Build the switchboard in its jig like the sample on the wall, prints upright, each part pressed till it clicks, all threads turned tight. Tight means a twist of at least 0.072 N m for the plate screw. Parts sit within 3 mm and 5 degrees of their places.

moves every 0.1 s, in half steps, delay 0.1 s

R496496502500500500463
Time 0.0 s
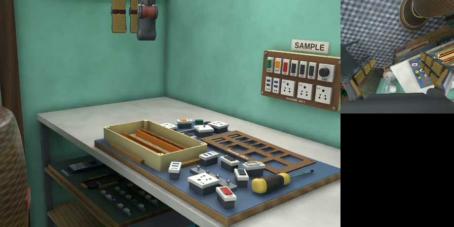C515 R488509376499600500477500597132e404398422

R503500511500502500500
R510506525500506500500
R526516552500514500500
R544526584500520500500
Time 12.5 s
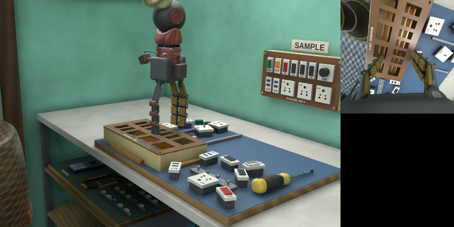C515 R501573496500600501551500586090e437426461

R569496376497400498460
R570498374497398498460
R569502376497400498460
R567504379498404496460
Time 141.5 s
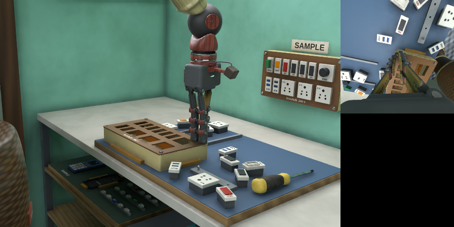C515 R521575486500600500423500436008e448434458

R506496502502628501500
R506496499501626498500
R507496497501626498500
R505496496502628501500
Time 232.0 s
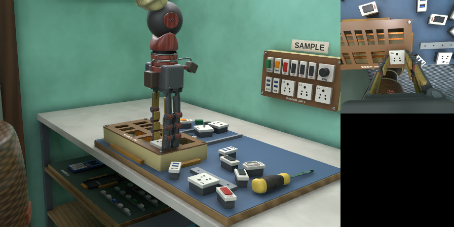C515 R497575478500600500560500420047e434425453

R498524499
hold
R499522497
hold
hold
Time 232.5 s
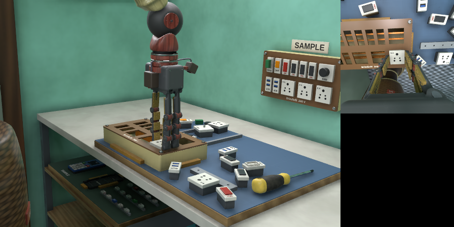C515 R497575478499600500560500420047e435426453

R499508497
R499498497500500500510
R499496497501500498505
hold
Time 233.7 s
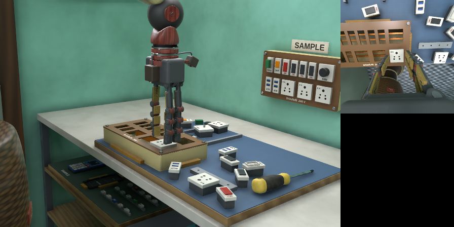C515 R498570477500600500564500423052e431423451

R594496467500438500500
R624504457500418500500
R637508451498406499500
R640508451499404497500
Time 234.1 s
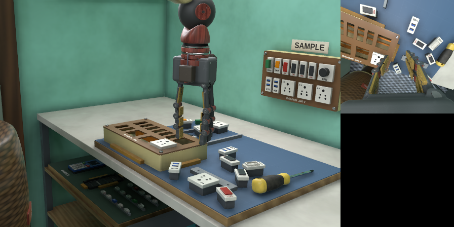C515 R521570470499600500594501465055e446430449

R634506452499406497500
R622506456499414497500
R592502466500436496500
R559500478500458496500
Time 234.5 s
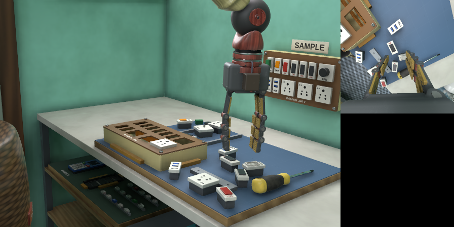C515 R546573461499600501597501522055e461441446

R526496488499480497500
hold
hold
R497498501
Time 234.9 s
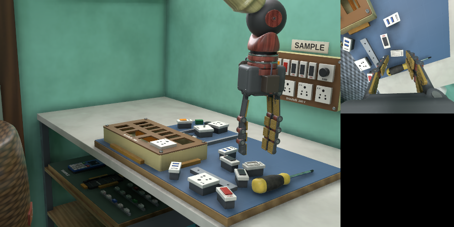C515 R549572460500600500595500531055e463443446

hold
hold
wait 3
R497508501
R496518502
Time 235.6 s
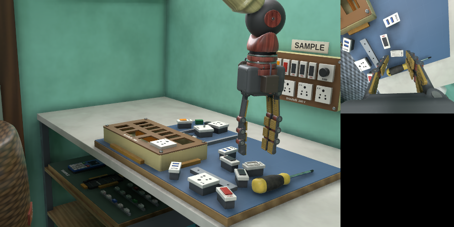C515 R549573460500600500595500531055e463443446

R496526502
R499524502
R498522499
R498520499
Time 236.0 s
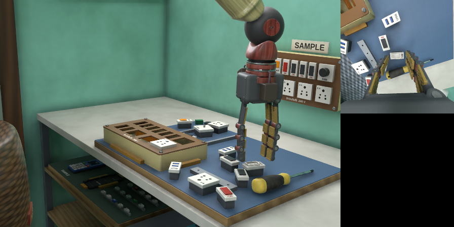C515 R549577461500600500595500531055e465445447

R498514499
R498508499
hold
hold
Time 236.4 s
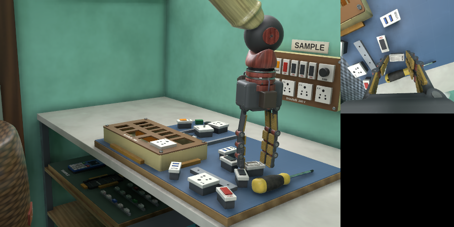C515 R549581461500600500595500531055e466447447

R497496498500500500483
hold
R498496499
hold
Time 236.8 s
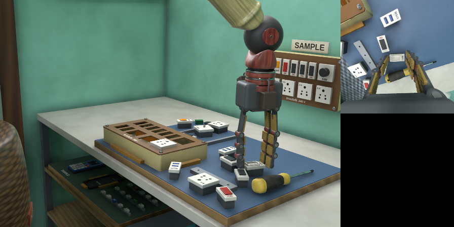C515 R549581461500600500595500531052e466447447

hold
hold
hold
hold
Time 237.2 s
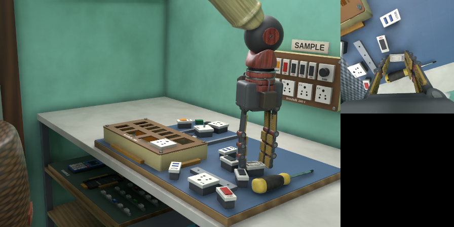C515 R549581461500600500595500531047e466447447

hold
hold
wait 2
R497474498
R497448498500498500500
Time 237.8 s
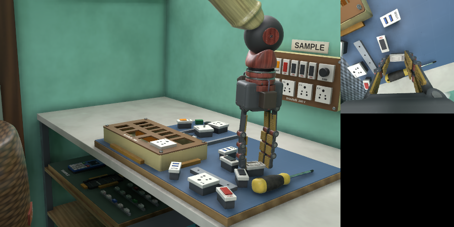C515 R549581461500600500595500531047e466447447

R497424501500496500500
R492424502500492500500
R482448514500478500500
R470476526500460500500
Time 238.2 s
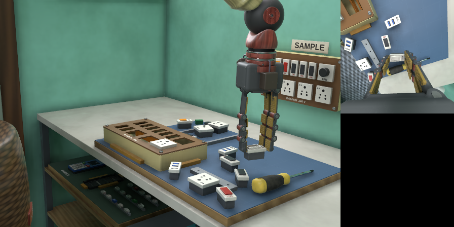C515 R548568461500600500594500535047e460439446

R453498544499436502500
R442496555500416500500
R430498567500402500500
R424496568500398500500
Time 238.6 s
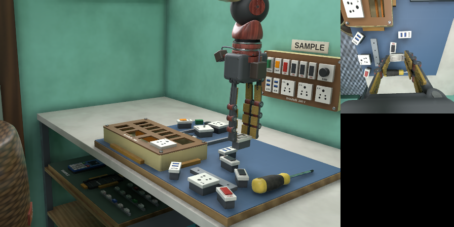C515 R541567469500600500573500568047e456436450

R424496568500396500500
R427498567500396500500
R427498567500394500500
R427498567499394502500
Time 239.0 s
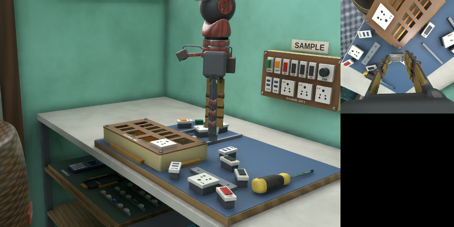C515 R526567483501600500509500600047e447432456

R426496569501394503500
R426496569502396501500
R427496567502396501500
R425496566500394500500
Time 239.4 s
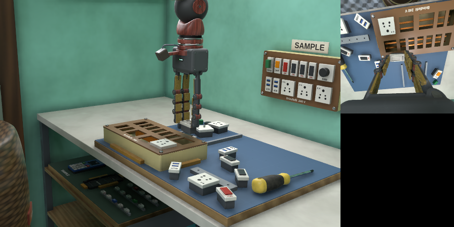C515 R511567498500600500439500579047e439429461

R426496569500394500500
R426498569500394500500
R427498567502396501500
R428496566502398501500
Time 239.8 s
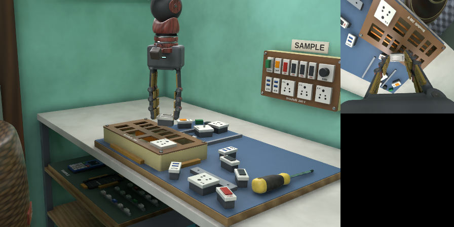C515 R496567512501600499402501517047e432427467

R435496558502408501500
R443496549500422500500
R460496534500444500500
R476496520502464501500
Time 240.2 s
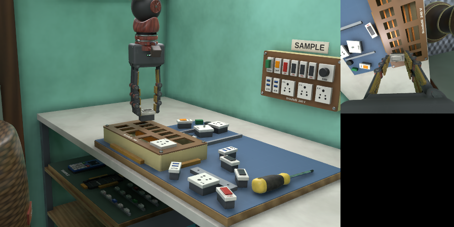C515 R483567525500600500411500454047e426426472

R489496507502484501500
hold
hold
hold
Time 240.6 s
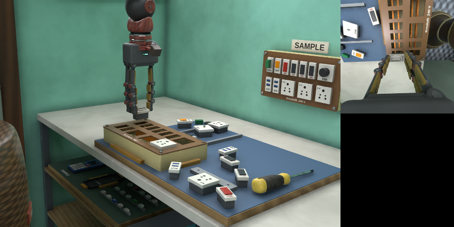C515 R480567528500600500420500441047e424426473

hold
R499496497
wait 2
R499500494500498500500
R498504492
R498508492
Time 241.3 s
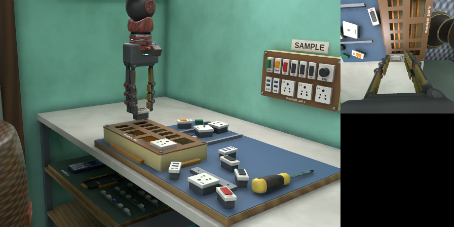C515 R480568527500600500420500440047e425426473

R500510496
R499512497
R498514499
R497516498
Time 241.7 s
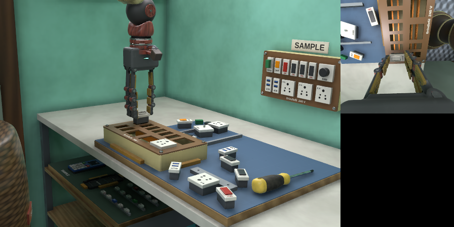C515 R480570527500600500420500440047e426427474

R497518498
R499520497
R499520497
R499518497
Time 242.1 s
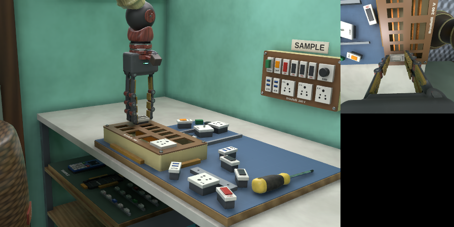C515 R480573527500600500420500440047e427429475

R498520496
R498526496
R498530496
hold
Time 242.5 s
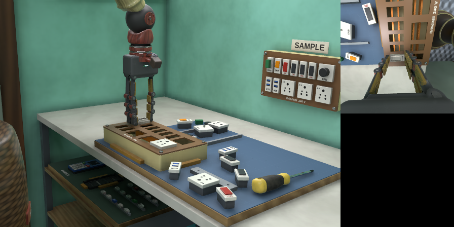C515 R480575527500600500420500440047e428430476

hold
R498508496
R498496496500500500510
R498494496500500500505
